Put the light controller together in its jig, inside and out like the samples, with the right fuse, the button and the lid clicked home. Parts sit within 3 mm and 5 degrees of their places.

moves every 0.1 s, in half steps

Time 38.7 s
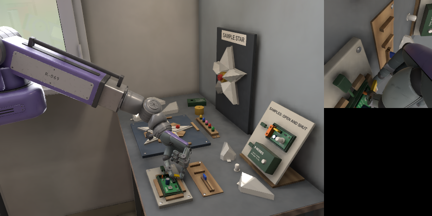C523 R503628422487557419597526503000t515533622i516562622m507532571r492529565l483531557e461579460

R502484496
R501480498t501508497i501495499m500501499r500500498
R499478497t500504499i500498500m500501501l501500502
Rt500503499i500499500m500501503r499501501l501500504
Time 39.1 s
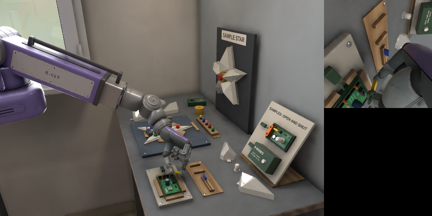C523 R503624422487557419597526503000t515534621i516564623m507533571r492529564l483531557e460575460

R500494500t500502500i500497500m500500505r499501503l501500505
Rt501503499i501495499m500500505r499501503l500500505
Rt501504499i501495499r500500502
hold
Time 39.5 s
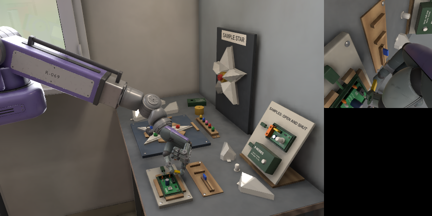C523 R503624422487557419597526503000t515533622i516564622m507533576r492529569l483531561e461575460

hold
R501490498512504504500
R503484495526506507500t500505499m500501501l501500502
R506482492539508512500
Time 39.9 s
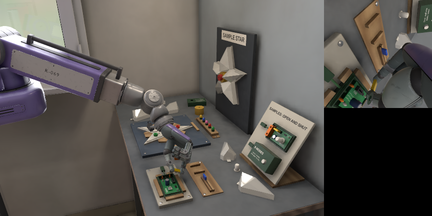C523 R503623421483565426596529503000t515533622i516564622m507533577r492529570l483531562e462571457

R507486490547508514500
R509488491554510513500i500495499
R507492490555510511500t500506498i500494499m500500499l501500500
R507494490555512511500t501508498i501493499m500499498r500500497l501500499
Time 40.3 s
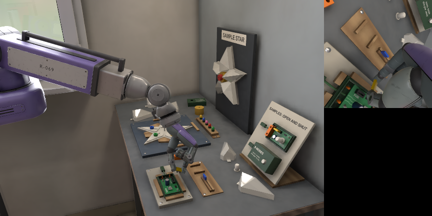C523 R504622421472585456593535509000t515533622i516564622m507534577r492529570l483531562e469561443

R507494490553514511500t501509497i501492498m500499497r500500496l501500498
R508496489554514509500t501509497i501490498m500499496r500499496l501500498
R508496489555514507500t501510497i501489498m500499496r500499496l501500498
R508498489557516504500t501509497i501491498m500500496r500500496l500500498
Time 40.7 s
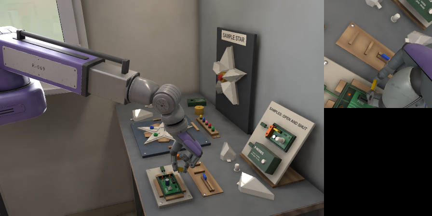C523 R506621420465593489592536514000t515534622i516563622m507533573r492529567l483530559e475558426

R508498489555518503500t501511497i501490498
R508500489554520502500t501510497i501492499r499500497l500501499
R509500487553522499500t501509497
R507500488552524496500t501507498i501495499
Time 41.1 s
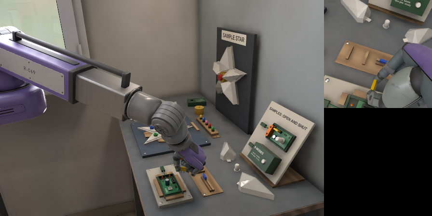C523 R508621419467588534594530514000t515534622i516563622m507533571r492529564l482531557e477562407

R507502488550526495500t501505498i501497499m500500502r500501500l501500502
R507502488548530492500m500500504r500501502l501500504
R508504489544532490500m500500505r500501503l501500505
R508504489541536488500m500500504r499500503l501500505
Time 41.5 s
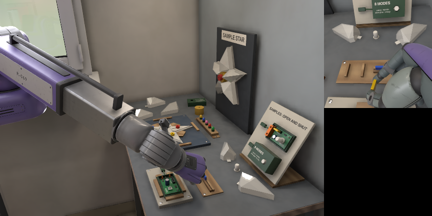C523 R510621417483572567598521502000t515533622i516563622m507533575r492530567l483531560e472572395

R510504490535540485500
R512502491526546485500i500495499m500501502
R513502493517552486500
R512502495505554491500t500507498i500494499m499500500
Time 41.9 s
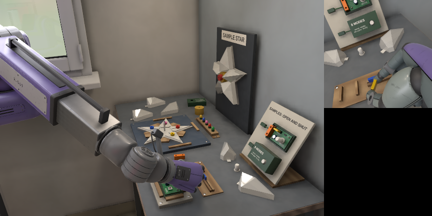C523 R514621416515560579595513472000t515533622i516564622m507534577r492529569l483531562e462580394

R514500496496556495500t501508498i501493499m500500498r500500497l501500500
R515500497487556500500t501509497i501492498m500499497l501500498
R517498498482556504500t501510497i501491498m500499496r500500496l501500497
R516500500480554507500i501490498m500499496r500500496
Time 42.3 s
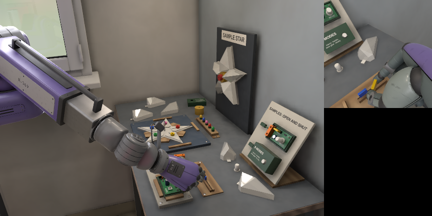C523 R518622414542566562577510437000t515534622i516564622m507533574r492529567l483530559e455578408

R516500500479552509500t501510497m500500496r500500496l501500498
R513498500482544508500i502489498
R513498500486536506500i501491498r500500497
R513500500488532505500i501493499m500500499
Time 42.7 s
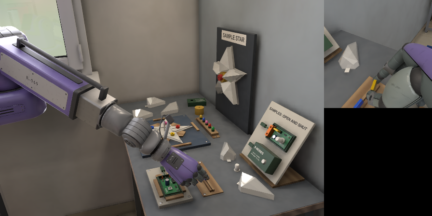C523 R522623413553574540554506416000t515533622i516563622m507533571r492529564l483530557e456575422

R513502500491530504500t501508497i501495499m500499500r500500499
R513504500493532501500t501506498i501497499m500500503r499500500l501501502
R512506499494534499500t501505498i500497499m500500505r499500502l501501504
R513510498495532497500m500501505r499501503l501501505
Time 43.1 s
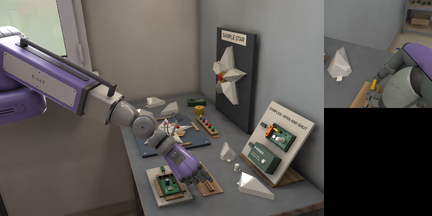C523 R524624412559577526537503407000t515533622i516563622m507533573r492529566l483531558e460576431

R509520496496528495500t501507498i501494499
R506526497497520496500t501505498i501496499l501500502
R503518499499512497500m500500501l501500502
Rm500500501r500499500
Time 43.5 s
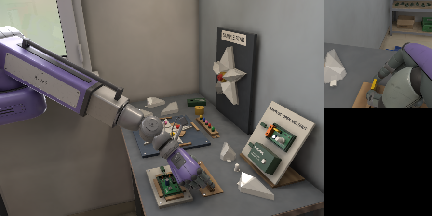C523 R526628412564575515523500403000t515534621i516564622m507533576r492530569l483531561e463581436

Rt500505499m500500501
R500498500
hold
hold
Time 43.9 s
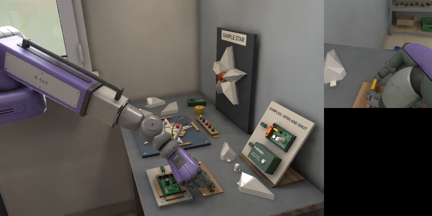C523 R526628412564575515523500403000t515534622i516564622m507533577r492529570l483531562e463581436

R500506500
R499512502
R499514502
R500510500
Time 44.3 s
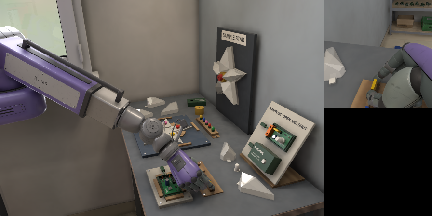C523 R526630412564575515523500403000t515534622i516564622m507533577r492529570l483531562e463583436

R500506500
Rt500505498i501494499r500500499
Rt499506498i501493499m500500499r500500498l501500500
Rt499507498i501491498m500500498r500500497l501500499
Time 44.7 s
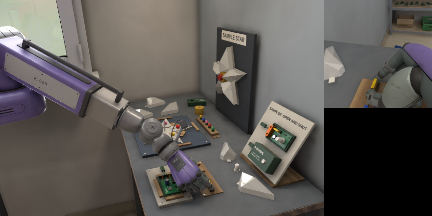C523 R526630412564575516523501403000t516534621i516564623m507533577r492529569l483531562e463583436

Rt499508498i501490498m500499496r500500496l501500498
Rt499509498i501489498m500499496r500499496l501500497
Rt499510497m500499496r500500496
R503502499m500500497r500500496l500500498
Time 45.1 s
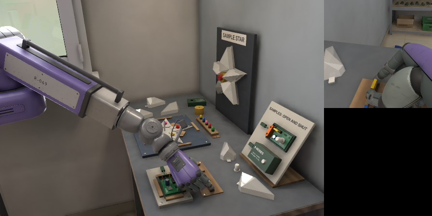C523 R525630412564575516523501403000t516534621i516563622m507532572r492529566l483531558e463583436

R503498499
hold
hold
Rt499509497i501492498m500500499
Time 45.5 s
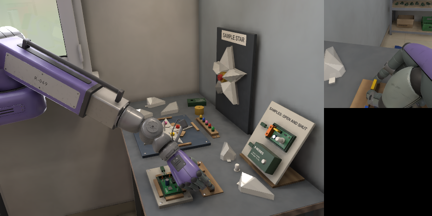C523 R526630412564575515523501403000t515534622i516563622m507533571r492529564l482531557e463583436

Rt499510497i501491498
Rt500510497
Ri501490498
Ri502489498
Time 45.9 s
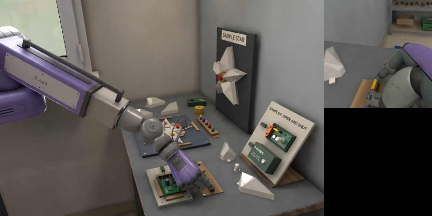C523 R526630412564575515523500403000t515534622i516563622m507533570r492529564l482531557e463583436

hold
R500498500
R502498501i501491498
Rt500508497i500494499l501500500
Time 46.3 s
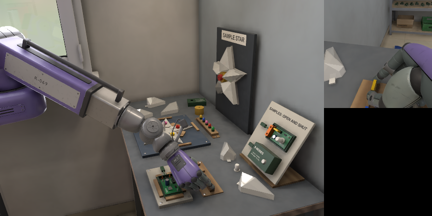C523 R526630412564575515523500403000t514534622i516563622m507533570r492529564l482531557e463583436

Rt501505498i500498499m500500503r499501500l501500502
Rm500500505r499501502l501500504
R500502500m500501506r499500504l501500505
R500504500i500496499l501501505
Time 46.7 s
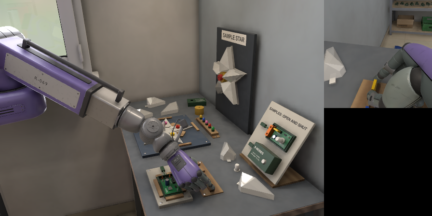C523 R526630412564575515523500403000t514534621i516564623m507533575r492529568l483530560e463583436

R500506500i500495499m500501503r500500502
Rt501506499i501493499m500500501r500500499
R503504499t500507498i501492498m500499499l501500500
Rt500508498i502491498m500499497r500500496l501500498
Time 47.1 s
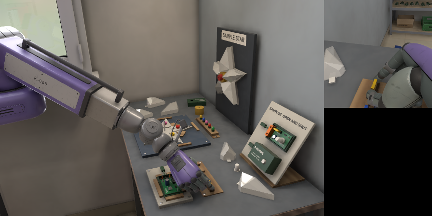C523 R526630412564575515523501403000t516534621i516564622m507533577r492529569l483531562e463583436

Rt500509497i502490498m500499496l501500497
Rt500510497i502489498m500499496r500500496l501500497
Ri501489498m500500496r500500496
hold
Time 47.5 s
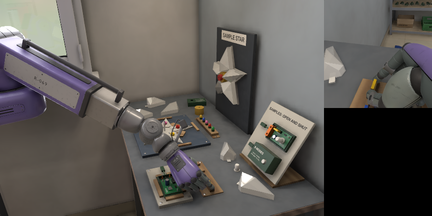C523 R526630412564575516523501403000t515534621i516563622m507532571r492529565l483531558e463583436

R503502499498500504500i501491498
R504500500496500507500
R504498502494500511500
R504498502493500512500
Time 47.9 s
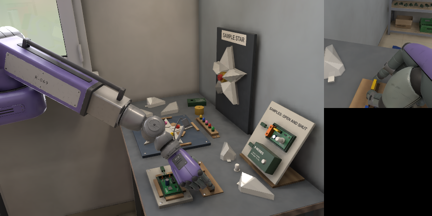C523 R526630412561578514523500403000t515534621i516563622m507533571r492529565l483531557e465582437

R502498501494500511500
Rt500509497m500500499
Rt500508497i500493498
R500502500t500505498i500496499m500500501l501500501
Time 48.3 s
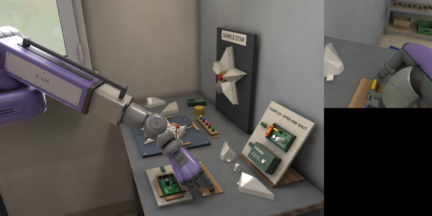C523 R526630412557581512523499403000t515534621i516563622m507533570r492529565l483531557e466581438

Rt500505499m500500504r499500501l501500503
Rm500500505r499500502l501500504
R500504500t500506499i501494499
Rt500507498i501493499
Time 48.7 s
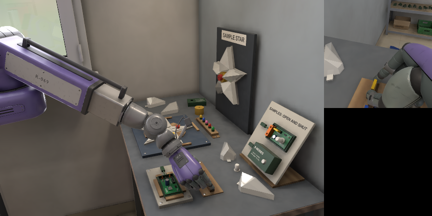C523 R526630412557581512523499403000t516534622i516564622m507533575r492529568l483531560e466581438

Rt499508497i501492498m500500499r500500497l501500500
R502504501t499509497i501490498m500500497l500500499
Rt499510497i501489498r500500496l500500498
Rm500500497
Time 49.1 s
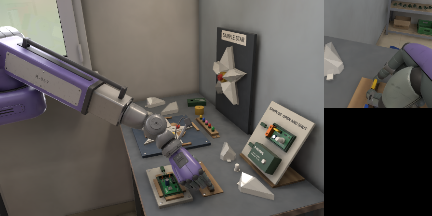C523 R526630412557581512523499403000t516535621i516563622m507533572r492529565l482531558e466581438

Ri502490498r500500497
Rm500500498l501500499
hold
hold
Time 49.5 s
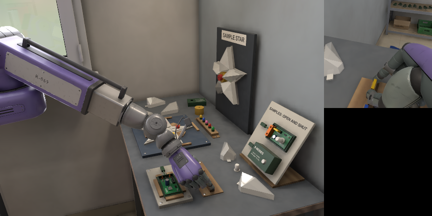C523 R526630412557581512523499403000t516534621i516563622m507533570r492529564l483530557e466581438

R500500500
R501496498
R501496498501500498500
R500494500504498497500t499509497i500492498
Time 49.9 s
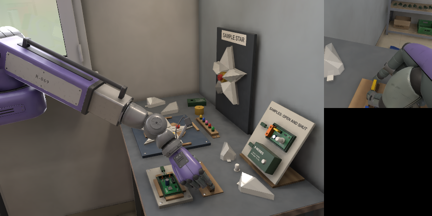C523 R526630412557581513523499403000t514534622i516563622m507533570r492529564l483530557e466581437

Rt500505498i500497499m500500501r499500500l501501502
Rm500500504r499500502l501501504
Rm499500506r499501503l501500505
Rm499501505r500501503l501500505
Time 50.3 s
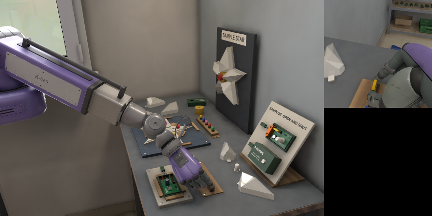C523 R526629412558581514524500403000t513533622i516563622m507533575r492530567l483531560e466580437

Rt502505499m500501504r500500502
hold
hold
R499498497504504500500
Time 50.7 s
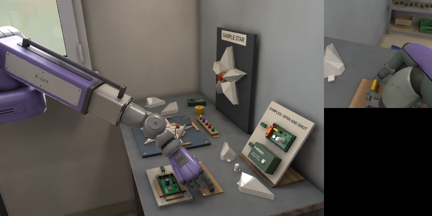C523 R526629412558581514524500403000t515533622i516563622m507534577r492530569l483531562e466580437

R501498494510506499500
R501500494513508498500
R501500494513508498500
hold
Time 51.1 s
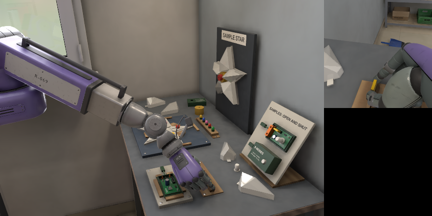C523 R526629411560578518518508402000t515533622i516563622m507534577r492530569l483531562e466579435

R499498497503502499500
hold
hold
R500500500500498500500
R500502500500496500500
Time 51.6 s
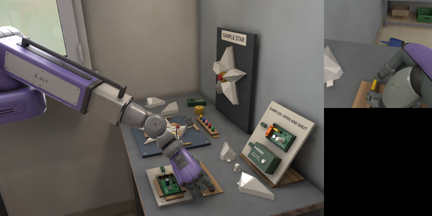C523 R526629411560578518519508402000t515533622i516563622m507534577r492530569l483531562e466579435

hold
R498502499
R500502500
R499502502
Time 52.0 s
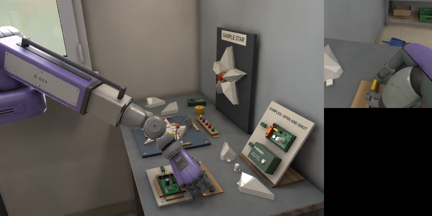C523 R526630411559578519520508402000t515533622i516563622m507534577r492530569l483531562e466580434

R499502502
hold
R500502500
hold
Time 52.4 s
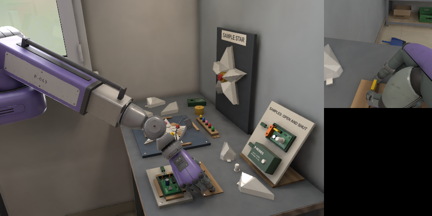C523 R526630411560578519520509402000t515533622i516563622m507534577r492530569l483531562e466580434

Rt500507498
Rt500508498i500495499m500500499
Rt500509497i500494499m500499498r500500497l501500500
Rt500509497i501492499m500499497r500500496l501500498
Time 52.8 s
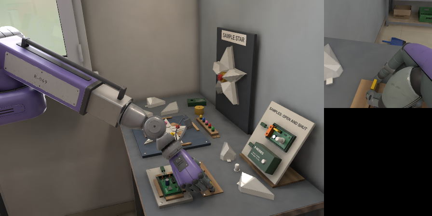C523 R526630411560578519520509402000t516534622i515564622m507533577r492530569l483531562e466580434

Rt500510496i501491498m500499496l501500497
Rt500508497i501493499m500500496r500500496
Rt500506498i501495499m500500498
Rt499505499i500496500m500500501r499500500l501501502
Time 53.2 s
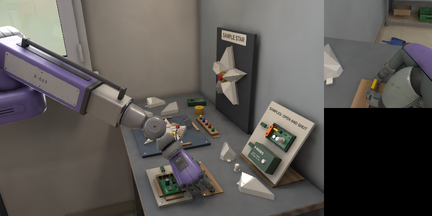C523 R526630411560578519520509402000t516534621i516564622m507533572r492529566l483530558e466580434

Rt499504499i500497499m500500504r499500502l501501504
Rt499503499i500498499m500501505r499500503l500501505
Rm499501505r500500503l500500505
R500500500t499502500i500498500m499501504r500500503
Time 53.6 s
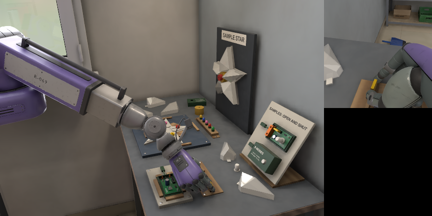C523 R526630411560578519520509402000t516534622i515564623m507533577r492530570l482531563e466580434

Ri500499500
Rt500501500m501500499r500500499l500500499
Rt500500499i500499500m501499497r500500498
Rt500499500i500501500
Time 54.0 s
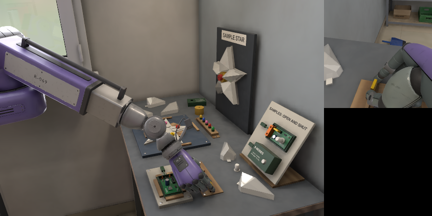C523 R526630411560578519520509402001t516533622i515565623m507533578r492530571l482531563e466580434

Rt500498500m500500499l500500499
Ri500501500r500500499
Rt500496500i500503500
hold
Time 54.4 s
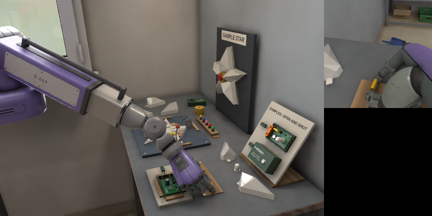C523 R526630411559578519520509402002t516532622i515566623m507533577r492530570l482531562e466580434

Rt499496500
Ri499500500
Rt499499500
Ri500499500
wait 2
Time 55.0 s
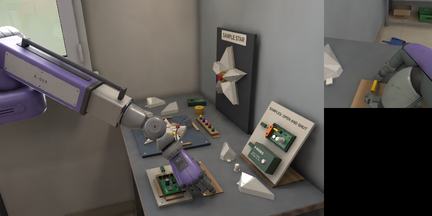C523 R526630411560578519520508402007t516528622i515568623m507533577r492530570l482531562e466580434

R500476500
R500456500501498498500m499503510r499502508l500502509
R498452499503484490500t499504501i500497500
R496460498502470483500
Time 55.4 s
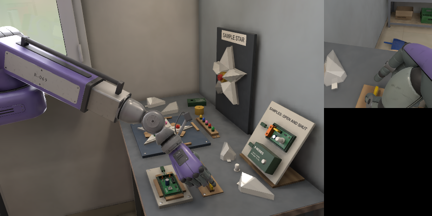C523 R526624411560577522524509403007t515529622i515567623m506535585r491531576l482532568e465575433

R497472496503468481500t500503500i500497500m500501502
R498484495503472486500t500502499i500499500l501500500
R499492493502474488500t500502499i500499500m500499499r500499498
R498494495503474490500t500499500i500499500m499500500r500499500l501500501
